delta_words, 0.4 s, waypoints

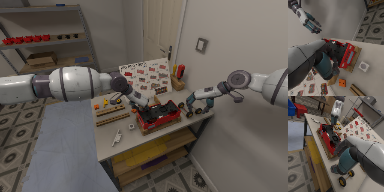R 311 502 460, 0 100 0, -90 0 44, 48, tips 21 24 153, 34 92 154, 9 92 155. L -28 543 498, -4 96 29, -99 -8 14, 0, tips 24 -46 133, 28 -69 136, 9 -55 82. Base. Camera 662, 0 66 76, 100 0 0

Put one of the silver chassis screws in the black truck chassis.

R left 1 open 1t500501500 L down 5 tipaway 0t501496498i501504498m500500500 B500500500
